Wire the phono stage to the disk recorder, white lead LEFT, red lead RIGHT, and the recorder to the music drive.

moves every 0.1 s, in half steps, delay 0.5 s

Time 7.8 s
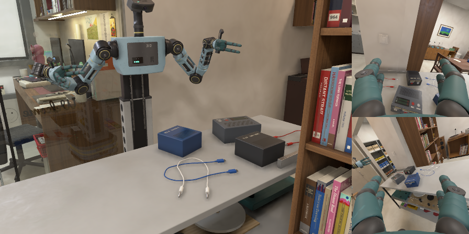C518 R372554592593510464463539416112t519434631i519566631m481566631r481434631e348581675 L575526647540507408410482460112t519566631i519434631m481434631r481566631e537580743

R500500502 L500500502
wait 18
R500502500 L499502502
R500512500e500514500 L499512502e500514500
R499528502e500530500 L500528502e502530500
R499544502e500546500 L500544500e500546500
R500556502e502552501 L500558500e494554501
R500562500e503554503 L500562500e491558504
R500558500e502554501 L500558502e493556504
R499552502e500552500 L500552502e498552500
R500548502e500550500 L500550502e500550500
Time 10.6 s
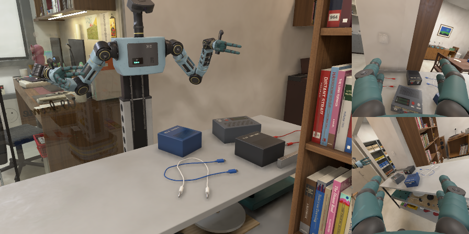C518 R372556592593510464463539416112t519434631i519566631m481566631r481434631e348583675 L575528647540507408410482460112t519566631i519434631m481434631r481566631e536582743

R500548502e500550500 L500550502e500550500
R500548502e500550500 L500548502e502550500
R500550502e500550500 L500550502e500550500
R500550500e500550500 L500548502e500550500
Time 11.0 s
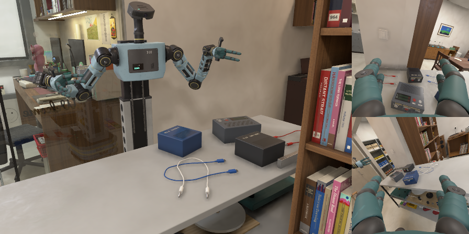C518 R372567592593510464463539416112t519434631i519566631m481566631r481434631e349592676 L575538647540507408410482460112t519566631i519434631m481434631r481566631e535592744

R500548500e498548500 L500548502e502548500
R498546500e498550499 L499546502e502548500
R499542502e498548499 L498542500e508546498
R500532502e497544497 L498532500e511540495
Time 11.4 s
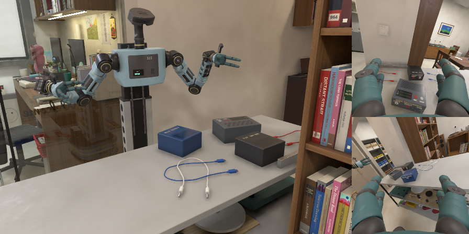C518 R372577592593510464463539416112t519434631i519566631m481566631r481434631e349604676 L575548647540507408410482460112t519566631i519434631m481434631r481566631e535603744

L500518500e509524496
hold
hold
hold
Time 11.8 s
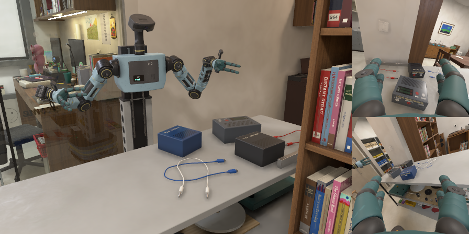C518 R372584592593510464463539416112t519434631i519566631m481566631r481434631e349610676 L575556647540507408410482460112t519566631i519434631m481434631r481566631e535610744

hold
hold
L500500502 B504498497
B512493492
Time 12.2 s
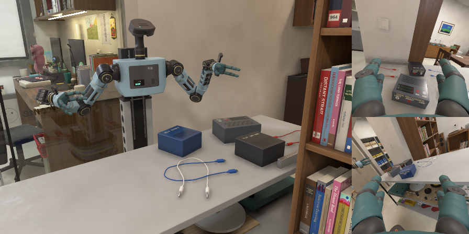C518 R372588592593510464463539416112t519434631i519566631m481566631r481434631e348616675 L575560647540507408410482460112t519566631i519434631m481434631r481566631e537615743

B522487487
B531482482
B538478477
B544474472
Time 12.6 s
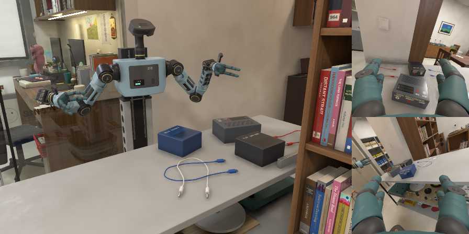C518 R371588592593510464463539416112t519434631i519566631m481566631r481434631e348616675 L575560646539507408410482460112t519566631i519434631m481434631r481566631e537615742

B550471468
B554468466
B557465464
B559464463
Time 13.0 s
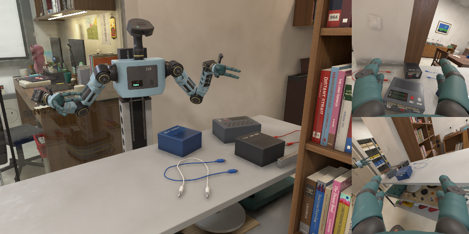C518 R364588582591510459459539418112t519434631i519566631m481566631r481434631e345616666 L571560626535507406408482465112t519566631i519434631m481434631r481566631e537615724

B560464462
B559464462
B557465464
B554468466
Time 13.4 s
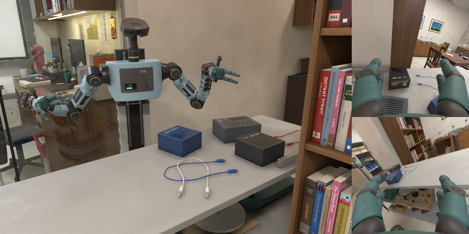C518 R349588564586510450451539422112t519434631i519566631m481566631r481434631e339616649 L559560587525507403405482474112t519566631i519434631m481434631r481566631e535615688

B549471469
B543475473
R501498506 B536479478
B529484482
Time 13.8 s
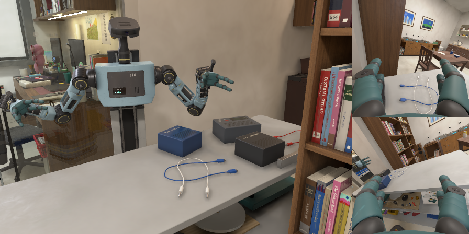C518 R332589547581510442443539428112t519434631i519566631m481566631r481434631e331616636 L543560549516507401403482483112t519566631i519434631m481434631r481566631e530615657

B520488487
B511494493
hold
hold
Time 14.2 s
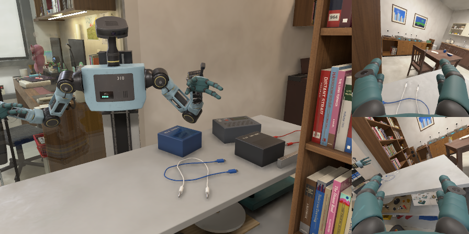C518 R315589533576510435437540433112t519434631i519566631m481566631r481434631e322616621 L526560517507507401402482492112t519566631i519434631m481434631r481566631e522615625

hold
hold
hold
hold
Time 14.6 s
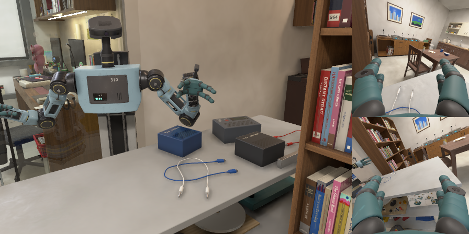C518 R309589529573510433435540435112t519434631i519566631m481566631r481434631e318616615 L519560506504507400402482495112t519566631i519434631m481434631r481566631e518615611

hold
hold
R513500495502500500500t500511500i500490500m500490500r500510500 L508514482507500494500t500489500i500511500m500511500r500489500
R524502488504500501500t500512500i500488500m500488500r500512500 L513532462516500488500t500488500i500512500m500512500r500488500
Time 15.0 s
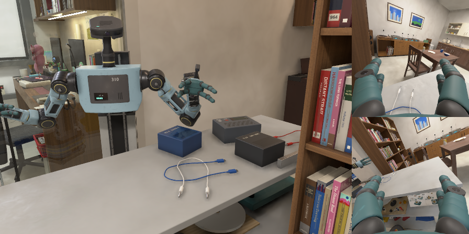C518 R310589530573510433435539435112t519434631i519566631m481566631r481434631e318616615 L519560507504507400402482495112t519566631i519434631m481434631r481566631e518615611

R533504482506500501500t500511500i500489500m500489500r500511500 L516552439526502481500t500489500i500511500m500511500r500489500
R538504478506500501500t500510499i500490499m500490499r500510499 L516566428532502478500t500489500i500511500m500511500r500489500
R560506467510500500500t500511498i500489499m500489499r500511499 L509572428538502476500t500489499i500511500m500511500r500489500
R586508455515500501500t500511494i500489496m500489496r500511496 L502576432540502478500t500489494i500511496m500511496r500489496
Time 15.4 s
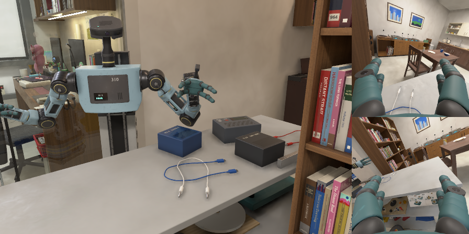C518 R310589530573510433435539435112t519434631i519565631m481565631r481435631e318616615 L519560507504507400402482495112t519566631i519434631m481434631r481566631e518615611

R607512441518502500500t500515486i500488489m500488489r500512489 L494574440542504479500t500488487i500511490m500511490r500489490
R620514434521502501500t500516483i500483482m500483482r500517482 L487574446543504481500t500484483i500515484m500515484r500485484
R623514431521502501500t500513486i500485484m500485484r500515484 L479572456543506483500t500487486i500515484m500515484r500485484e534430446
R625514431521502501500t500509491i500489488m500489488r500511488 L475570463544506485500t500490490i500512487m500512487r500488487e520446438
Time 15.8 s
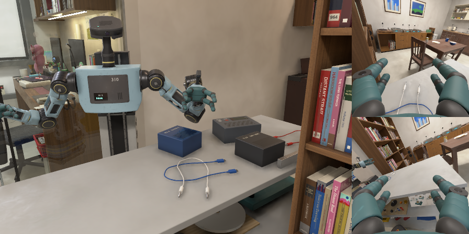C518 R317590525573513433435542437081t519452631i519550631m481550631r481450631e319616616 L522571494505525403400495494081t519548631i519450632m481450632r481550632e527606606

R626512432521504501500t500508495i500491492m500491492r500509492 L468566471544506487500t500492494i500509491m500509491r500491491
R626512432523504501500t500499500i500499499m500499499r500501499 L463564476544506487500t500496497i500508495m500508495r500492495
R626512432521504501500t500505497i500490495m500490495r500510495 L457560484542506488500t500497499i500502498m500502498r500498498
R626514432521504501500t500502499i500498499m500498499r500502499 L452556489542508488500t500498500i500502499m500502499r500498499
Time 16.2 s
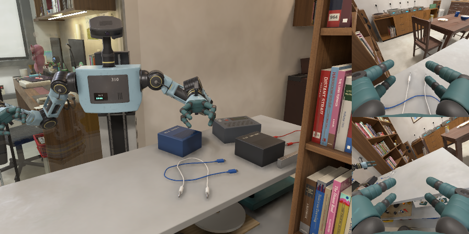C518 R334592515573521435435549442049t519469616i519534619m481534619r481466619e319616615 L520583485506545411400507496051t519532617i519465621m481465621r481535621e533597600

R626514432520504499500t500502499 L447552494543508490500t500498499i500503498m500503498r500497498
R625514431521506501500t500501500i500499500m500499500r500500501e492482366 L446548499543508492500t500496498i500508496m500508496r500492496
R623512431521506501500i500499500m500499500r500501500e527500358 L453540501537506493500t500498499i500503498m500503498r500497498
R623512431521506501500e560516358 L462530503530504495500t500500501i500500501m500500501r500500501
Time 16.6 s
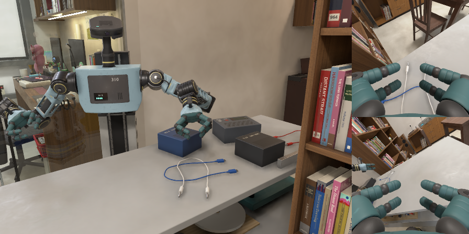C518 R359595501572531438433556451033t519476610i519524611m481524611r481476611e309612603 L514598479509569428401516503030t519523609i519477610m481477610r481523610e534590585

R625512431521506501500 L478516503
R627512430521506503500 L491506504508502498500
R629512430521506503500 Lt500501500
R630512432521506503500
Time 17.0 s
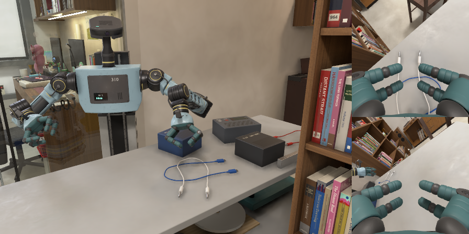C518 R379598491570539440432561459027t519479609i519522609m481522609r481478609e306609587 L506606479510583445403519511023t519520608i519481608m481481608r481519608e530591575

R627512430521508503500
R627512430521508503500
R627512430521508503500
R626512432519508502500
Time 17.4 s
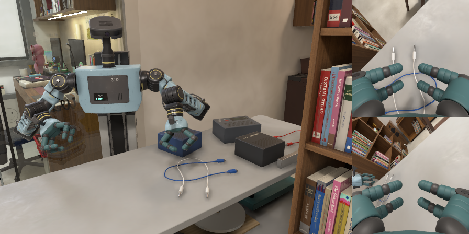C518 R404601476568548444430565471026t519479609i519521609m481521609r481479609e323612558 L503609479511588454403520515025t519521609i519480609m481480609r481520609e526592568

R622512433519508502500
R612510438517508502500
R588508454513508503500
R560504469509506502500
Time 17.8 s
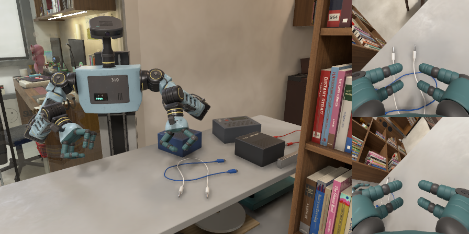C518 R424603465565556448428567482026t519479609i519521609m481521609r481479609e340609546 L503609479511588454403520515026t519521609i519479609m481479609r481521609e526592568

R538502480506504501500
R527500485
R521502487504502501500
R520502489
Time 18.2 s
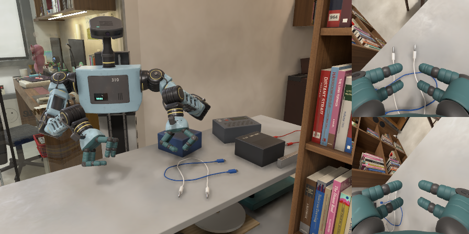C518 R445606454562562453427568493026t519479609i519521609m481521609r481479609e362599536 L503609479511588454403520515026t519521609i519479609m481479609r481521609e526592568

R513500495
R506498499500502500500
hold
hold
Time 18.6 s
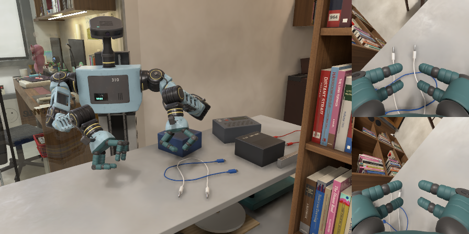C518 R453607450561565454426567497026t519479609i519521609m481521609r481479609e372591534 L503609479511588454403520515026t519521609i519479609m481479609r481521609e526592568

hold
hold
hold
R495498505 L497498503
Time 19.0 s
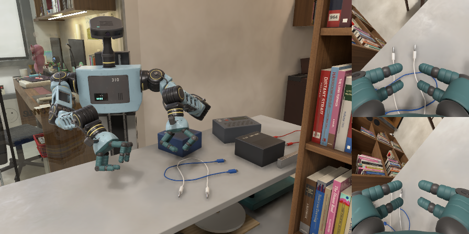C518 R455607448560566454426567499026t519479609i519521609m481521609r481479609e376588533 L503609479511588454403520515026t519521609i519479609m481479609r481521609e526592568

hold
R495498505
L497498503
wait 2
Rt500510510i500492505m500492505r500508505
Rt500513510
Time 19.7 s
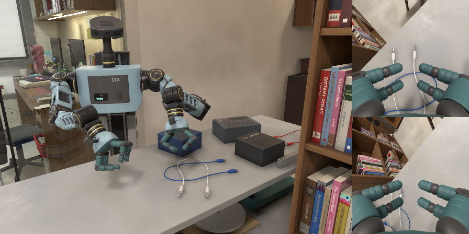C518 R455607449560566454426567499026t519479609i519521609m481521609r481479609e376588533 L503609479511588454403520515026t519521609i519479609m481479609r481521609e526592568

Rt500513510i500491505m500491505r500509505
Rt500514507i500491504m500491504r500509504
Rt500506508i500491503m500491503r500509503
Rt500499509i500490503m500490503r500510503
Rt500495507i500490502m500490502r500510502
Ri500490502m500490502r500510502
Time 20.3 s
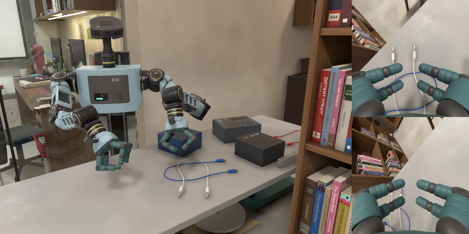C518 R455607449560566454426567499014t519486617i519516613m481516613r481484613e376588533 L503609479511588454403520515026t519521609i519479609m481479609r481521609e526592568

Ri500493503m500492502r500508502
Ri500498504m500494503r500506503
Ri500501506m500497504r500503504
Ri500504506m500499504r500501504
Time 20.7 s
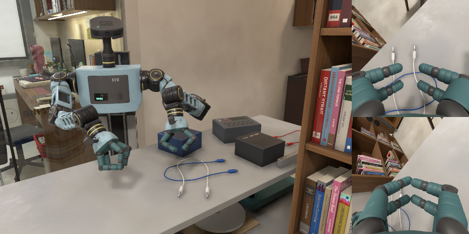C518 R455607449560566454426567499000t519495627i519507617m481507617r481493617e376588533 L503609479511588454403520515026t519521609i519479609m481479609r481521609e526592568

Ri500505506m500501504r500499504
Rt500502499i500507506m500501503r500499503
Ri500507506m500501502r500499502 L500508498504500501500
L499518494511500503500
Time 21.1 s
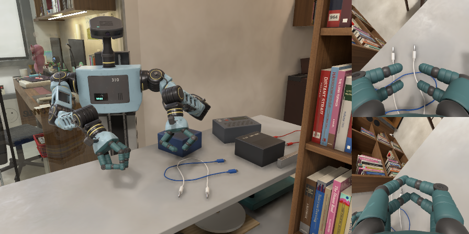C518 R455607449560566454426567499000t519490632i519499621m481506625r481494626e376588533 L503609479511588454403520515026t519521609i519479609m481479609r481521609e526592568

L501534487522500505500
L500546484531500507500
L501554479537500508500
L501558479539500507500
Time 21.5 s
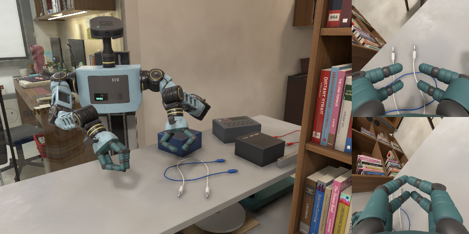C518 R455607449560566454426567499000t519490632i519503627m481508630r481492630e376588533 L503609479511588454403520515026t519521609i519479609m481479609r481521609e526592568

L501560477539500507500
L501564477537500508500
L500570482532500507500
L501576487526500506500
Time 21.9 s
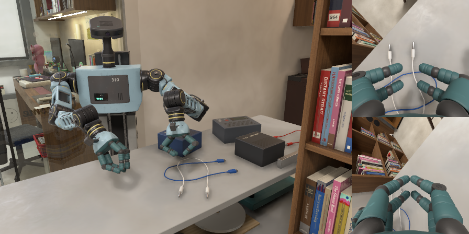C518 R455607449560566454426567499000t519491631i519508631m481508631r481492631e376588533 L503615477508593464403515517026t519521609i519479609m481479609r481521609e523592564

L501570494515500503500
L500558498506500501500
L499546502
L497534503
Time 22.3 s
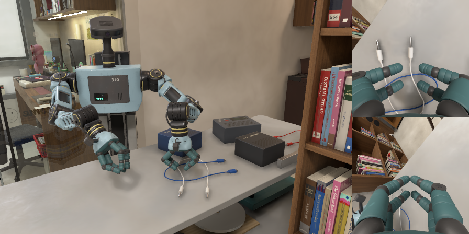C518 R455607449560566454426567499000t519492631i519508631m481508631r481492631e376588533 L503626473503599488402505520026t519521609i519479609m481479609r481521609e514590554

L497522503
hold
hold
L499500502
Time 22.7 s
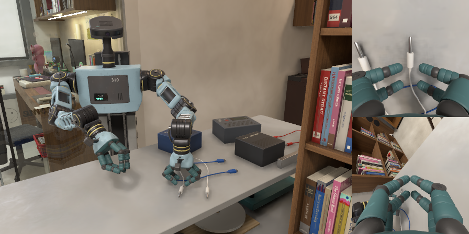C518 R455607449560566454426567499000t519492631i519508631m481508631r481492631e376588533 L504639472500600500402500520026t519521609i519479609m481479609r481521609e507589548

Li500499500m500499500r500501500
Lt500495500i500505500m500505500r500495500
hold
Lt500495500
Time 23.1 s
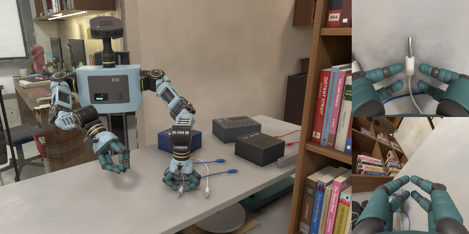C518 R455607449560566454426567499000t519492631i519508631m481508631r481492631e376588533 L504643472500600500402500520026t519521609i519479609m481479609r481520609e506590549

Lt500495500i500505500m500505500r500495500
Lt500495500i500505500m500505500r500495500
Lt500495500i500505500m500505500r500495500
Lt500501500i500499500m500505500r500495500
Li500499500m500505500r500495500
Lm500505501r500495501
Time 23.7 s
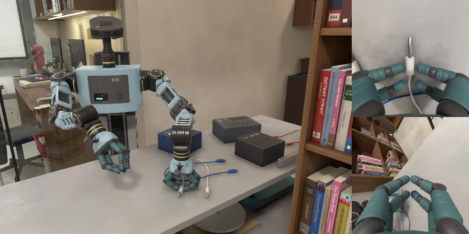C518 R455607449560566454426567499000t519492631i519508631m481508631r481492631e376588533 L504644472500600500402500520016t519516609i519484609m481484609r481516609e506590549

Lm500505500r500495500
Lm500505500r500495500
Lm500505499r500495499
Lt500499500i500502499m500503498r500497498
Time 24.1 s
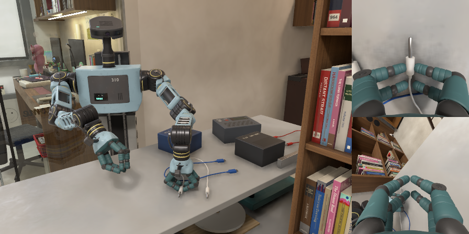C518 R455607449560566454426567499000t519492631i519508631m481508631r481492631e376588533 L504643472500600500402500520011t519513609i519486609m481490609r481510609e506590549

Lt500496498i500506497m500506495r500494495
Lt500494496i500510494m500510492r500491492
Lt500494496m500510492r500490492
L499496502
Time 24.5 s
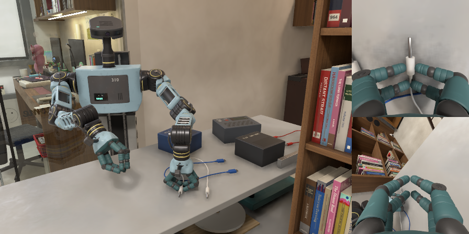C518 R455607449560566454426567499000t519492631i519508631m481508631r481492631e376588533 L504643472500600500402500520013t519515609i519486609m481492610r481507610e506590549

L499482502i500508495
R498498500 L497462503
L493436506498498500500e503490497
L482420509496496501500
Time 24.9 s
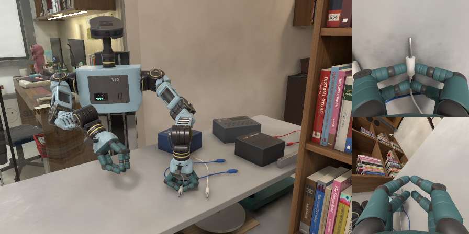C518 R455607449560566454426567499000t519492631i519508631m481508631r481492631e376588533 L504644472500600500402500520009t519513608i519488608m481493609r481507609e506590549

R496498501 L452422522490488502500
L422432533484480504500
L397444543481474507500e522526530
R498498500 L386452548480472509500e517522527
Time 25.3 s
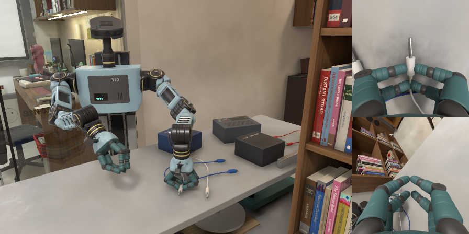C518 R455607449560566454426567499000t519492631i519508631m481508631r481492631e376588533 L504641472500600500402500520008t519513608i519488608m481494609r481506609e507589549

L381458552478472511500e515514521
R498498500 L381460552478472511500e505514513
L380460550479472513500e499508504
R496498501 L382462549479472513500e493504496
